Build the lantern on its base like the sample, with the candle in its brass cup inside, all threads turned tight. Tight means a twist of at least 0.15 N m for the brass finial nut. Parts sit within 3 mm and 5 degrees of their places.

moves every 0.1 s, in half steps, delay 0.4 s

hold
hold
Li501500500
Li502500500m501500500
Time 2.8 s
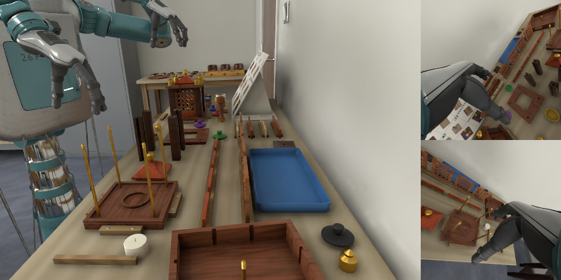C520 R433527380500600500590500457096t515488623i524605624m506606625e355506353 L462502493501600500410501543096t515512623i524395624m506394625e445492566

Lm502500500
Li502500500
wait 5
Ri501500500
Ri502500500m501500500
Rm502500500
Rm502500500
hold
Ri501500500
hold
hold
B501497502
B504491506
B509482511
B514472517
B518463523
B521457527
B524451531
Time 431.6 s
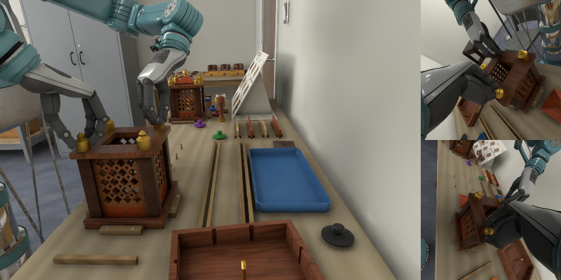C520 R439539366500600501576499565015t511532624i525561625m507565626e397507282 L470537390501600498544502590000t509457622i524442625m506443625e439483466

R500490500t502493500i500507500m500506499 L500492500t502505500i500496500m500497500
R501478501t503491500i499509500m500507499 L500476500t500499500
R500464500t503493500m499504499 L500462503
R503452494 L497452508500496500500
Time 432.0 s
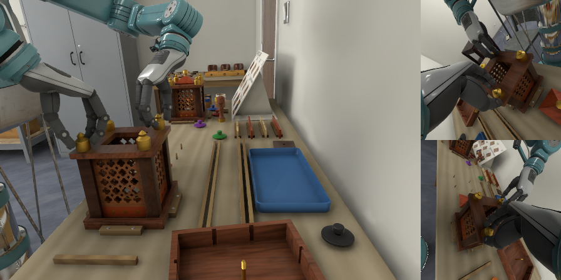C520 R439539366500600501576499565021t511530624i526563625m507568626e397507282 L470538391501600498544501590040t514481624i524427625m506426625e439483467

R512452480504500499500t502499500i499501500m499499500 L490454518500488500500
R527464454511502500500m500499500 L477472542500472500500
R539478431517502500500 L464500560501460501500
R548488414521502499500 L457532570500454503500
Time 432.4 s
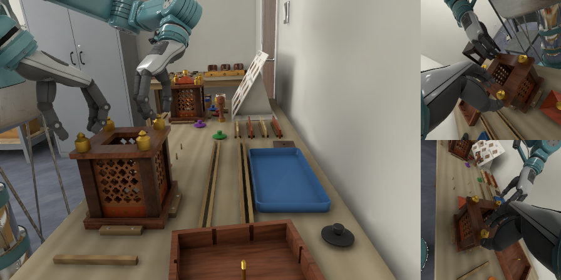C520 R439533366500600501576499565036t514522624i525572625m507574625e399506283 L470532391501600498543501590044t516483624i524424625m506424625e440481468

R552492407523502497500 L458558569500454503500e431508587
R555494404523504497500 L462578565499458501500e431514570
R555496407523504497500 L470588552500464500500e441518549
R553496412523504497500 L477592537500474500500e457524525
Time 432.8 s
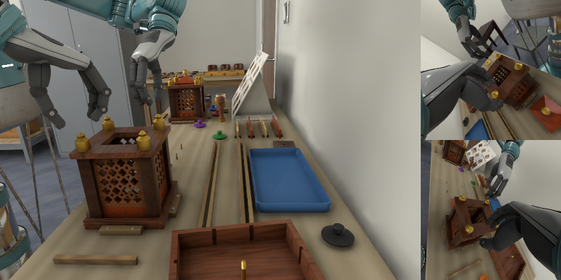C520 R445526356501600510576493564036t515521624i524572625m506573625e397499274 L464528401501600499523501597043t516482624i524424625m506424625e435479480

R546496421520504497500 L486586522500484500500
R535496441514502497500 L493566513
R522498462509502497500 L496544507500496500500
R510498482504500499500 L499522504
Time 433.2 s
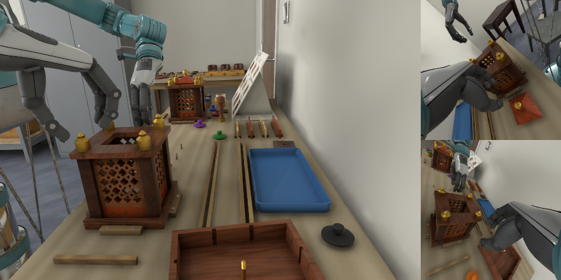C520 R456525337503597526578482560036t515521624i524572625m506573625e386487260 L457545413501600499494501600043t516482624i524424625m506424625e421482495

R504500493 L499510501
hold
hold
hold
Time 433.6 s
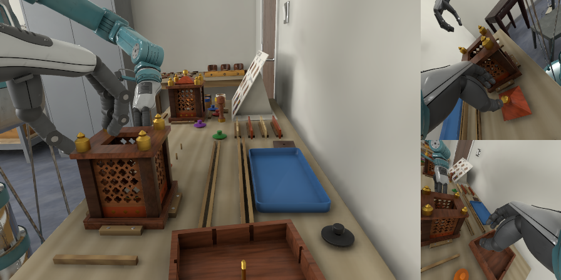C520 R463524326505594535578475557036t515521624i524572625m506573625e382481256 L455557415500600499488501599043t516482624i524424625m506424625e417486496

hold
hold
hold
L501498501
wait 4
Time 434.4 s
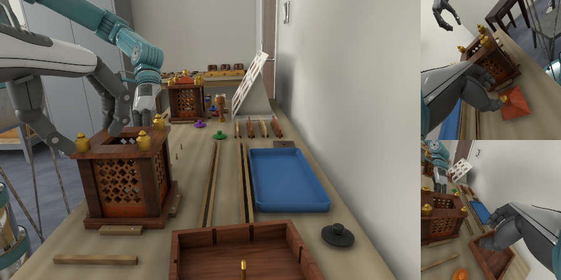C520 R463524326505594535578475557036t515521624i524572625m506573625e382481256 L455558415500600499488501599043t516482624i524424625m506424625e417487496

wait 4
L500520503503500500500t500497500i500504500m500503500
L500540506t500491500i500509500m500509500
L500550506t500488500i500512500m500512500
L500546503500498500500t499489500i500513500m500512500
L500532503t500490500m500510500
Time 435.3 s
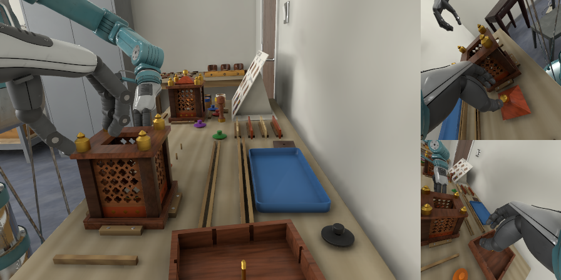C520 R463524326505594535578475557036t515521624i524572625m506573625e382481256 L456558416501600499488501599043t516482624i524424625m506424625e417487496

L501516501t500497500i500506500m500505500
L500506500t500500499i499502499m500501499
Lt501493497i499505498m500503498
Lt502485495i498507497m500505497
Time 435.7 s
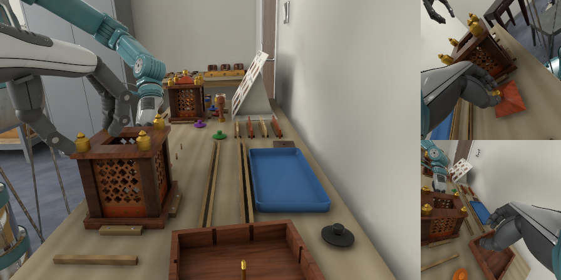C520 R463524326505594535578475557036t515521624i524572625m506573625e382481256 L456567416500600500488500599019t515471624i524437626m506437625e416491493

Lt502483494i499508497m500506497
Lt502483495i498509497m500507497
L500488500
L500468500
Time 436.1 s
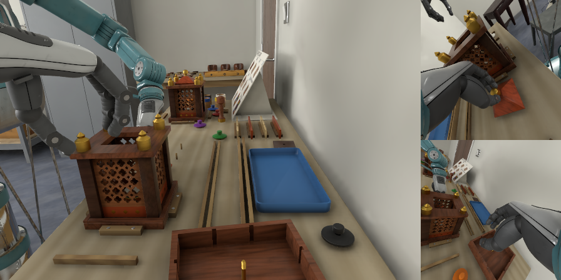C520 R463524326505594535578475557036t515521624i524572625m506573625e382481256 L456568417500600500487500599015t515470624i524440625m506440625e416491493

L501450499t501484495
L500444500
L501454499
L500472500
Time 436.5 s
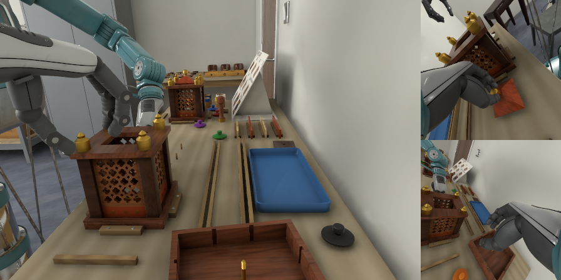C520 R463524326505594535578475557036t515521624i524572625m506573625e382481256 L456567417500600500487500599013t515468624i524440625m507440625e416491493

L500488500
hold
hold
hold
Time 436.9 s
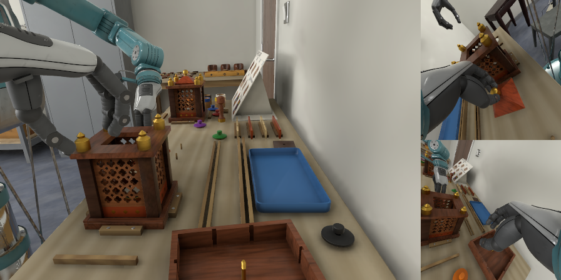C520 R463524326505594535578475557036t515521624i524572625m506573625e382481256 L456557417501600500487500599013t515468624i524440625m507440625e416487496

L500484497
L500462494
L501432493
L500412492501500501500e513462513
L500398489e515456510
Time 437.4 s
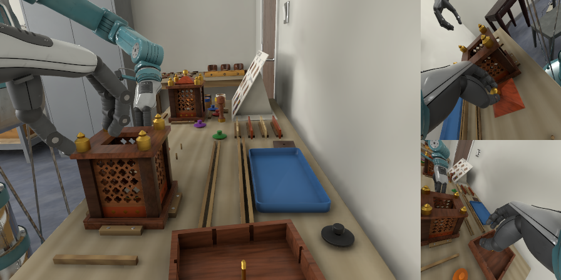C520 R463524326505594535578475557036t515521624i524572625m506573625e382481256 L456556417501600500487500599013t515468624i524440625m507440625e416486496

L499396482
L499398470
L498406458499498501500
L499424439
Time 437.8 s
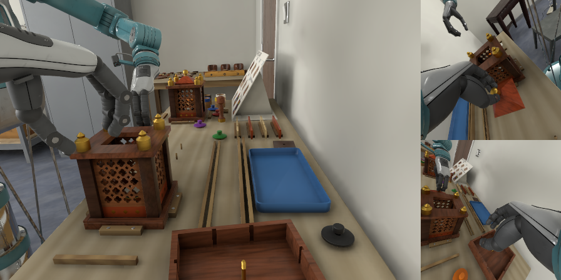C520 R463524326505594535578475557036t515521624i524572625m506573625e382481256 L456544415501600500487500599013t515468624i524440625m507440625e417482498

L498444421500496500500
L498468404500496500500
L497486397500496500500
L497502402500496500500e549512419
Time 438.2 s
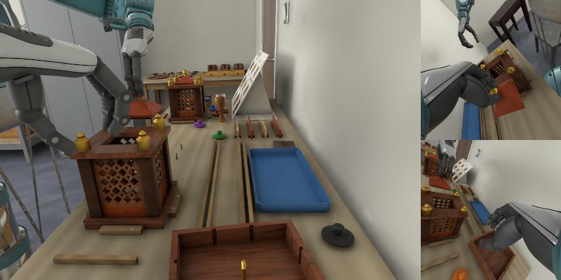C520 R463524326505594535578475557036t515521624i524572625m506573625e382481256 L456523410500600500487500599013t515468624i524440625m507440625e422475497

L497514417499496501500e536512431
L499532448
L499548476
L499550496
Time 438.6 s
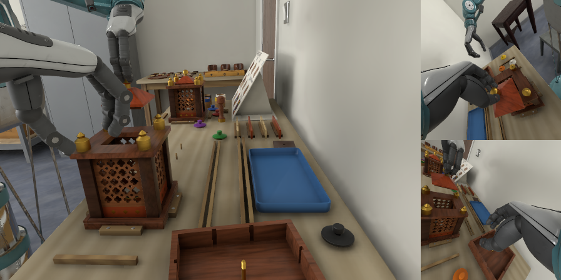C520 R463524326505594535578475557036t515521624i524572625m506573625e382481256 L455515391500600500484500599013t515468624i524440625m507440625e434476483

L499540501
L501524501
L500512500
hold
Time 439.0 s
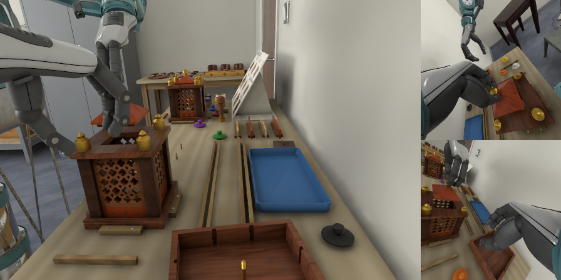C520 R463524326505594535578475557036t515521624i524572625m506573625e382481256 L455521379499600500482500598013t515468624i524440625m507440625e438480473

hold
hold
L500500500
L500502500500500497500
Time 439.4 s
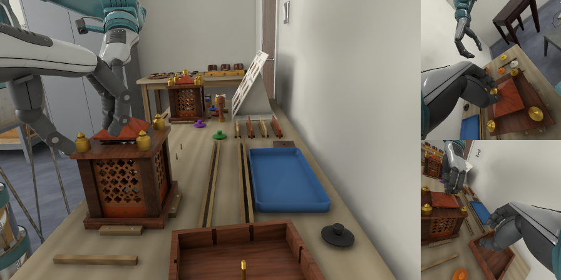C520 R463524326505594535578475557036t515521624i524572625m506573625e382481256 L455527379499600500482500598013t515468624i524440625m507440625e437483473

L499504501
L499506501
L500508500
L500510500
L500508500
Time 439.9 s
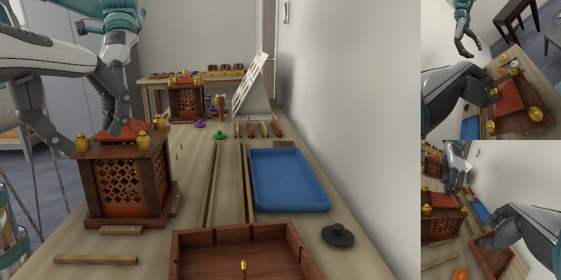C520 R463524326505594535578475557036t515521624i524572625m506573625e382481256 L455528379500600500483500598013t515468624i524440625m507440625e437483473

L500508500
hold
L500502500
L500500500
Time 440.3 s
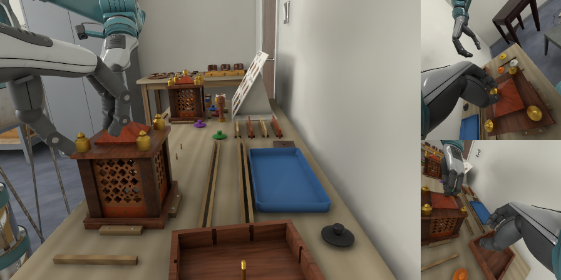C520 R463524326505594535578475557036t515521624i524572625m506573625e382481256 L454530379500600500483500598013t515468624i524440625m507440625e436484473

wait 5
Lt501490497i499505498m499504498
L500498500t500498500i500501500m500501500
Lt500501500i500499500m500499500
Lt500502500i500499500m501498500
L500498500t500502500i500498500m500498500
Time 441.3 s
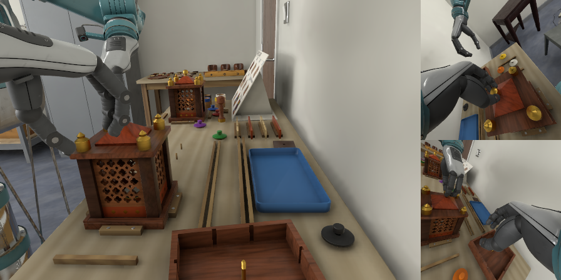C520 R463524326505594535578475557036t515521624i524572625m506573625e382481256 L454530379500600500482500598013t515468624i524440625m507440625e436484473

L500492500t500502500i500497500m500497500
L500478500t500507500i500491500m500492500
L501462501500498500500t500512500i500486500m500487500
L504454510499496501500t500517500i500483500m500483500
L507454524496492501500t500514500i500486500m500485500
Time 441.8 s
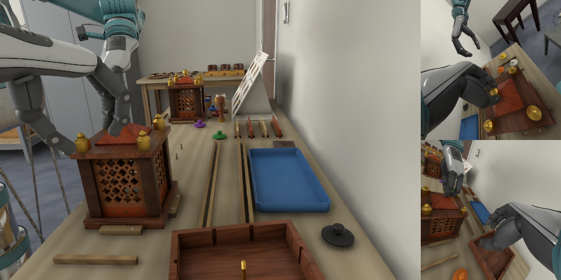C520 R463524326505594535578475557036t515521624i524572625m506573625e382481256 L454530379500600500482500598018t515471624i524438625m507438625e436484473

L518472555490482507500i500491500
L526494587484472510500
L531508606482466510500
L533512614480464508500
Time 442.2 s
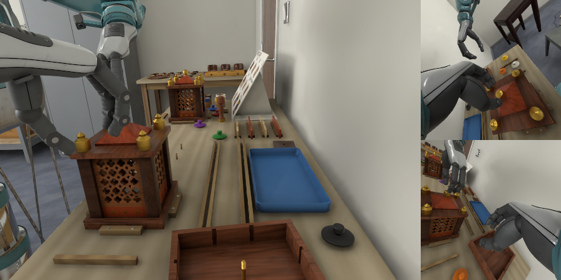C520 R463524326505594535578475557036t515521624i524572625m506573625e382481256 L455523380500600499481501598042t515482624i524425626m507425625e437481474

L533514614480464508500
L531514612479464507500
L530514611479464504500
L530514605480466503500
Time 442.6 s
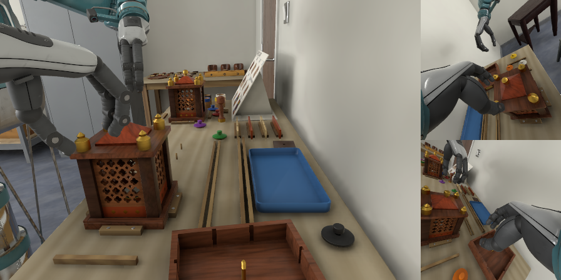C520 R463524326505594535578475557036t515521624i524572625m506573625e382481256 L459520395496599489464509593060t515490624i524416626m507416625e428480490

L523510581484474501500
L515508555490482501500
L507506530494490500500
L504502513
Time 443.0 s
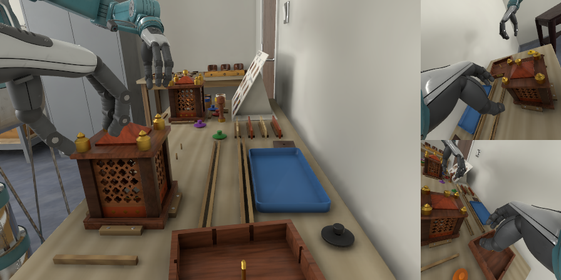C520 R463524326505594535578475557036t515521624i524572625m506573625e382481256 L466523418496596473441520578060t515491624i524416626m507416625e410475506

L501500504500498500500
L501500501
hold
hold
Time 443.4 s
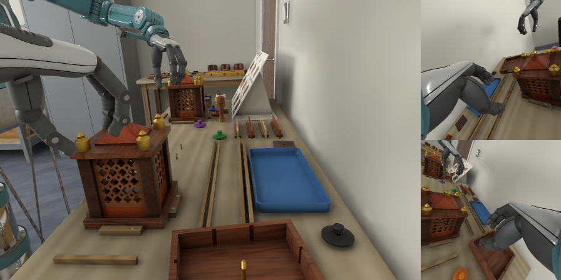C520 R463524326505594535578475557036t515521624i524572625m506573625e382481256 L470524430500593464430526567060t515491624i524416626m507416625e402472511

hold
hold
hold
hold
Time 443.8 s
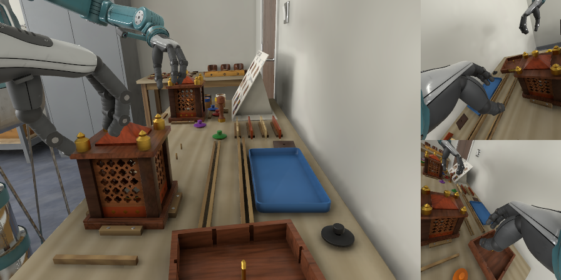C520 R463524326505594535578475557036t515521624i524572625m506573625e382481256 L470524431500593464430526566060t515491624i524416626m507416625e401471512

hold
hold
hold
hold
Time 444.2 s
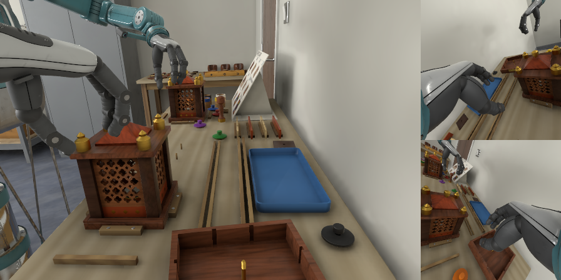C520 R463524326505594535578475557036t515521624i524572625m506573625e382481256 L470524431500593464430526566060t515491624i524416626m507416625e401471512

hold
hold
hold
hold
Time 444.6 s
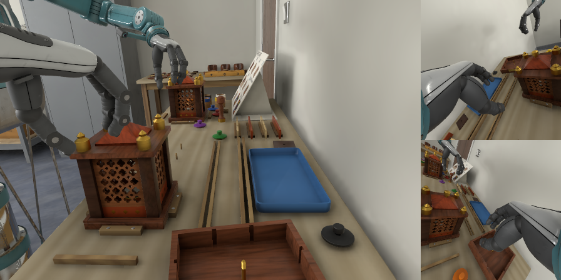C520 R463524326505594535578475557036t515521624i524572625m506573625e382481256 L470524431500593464430526566060t515491624i524416626m507416625e401471512

done
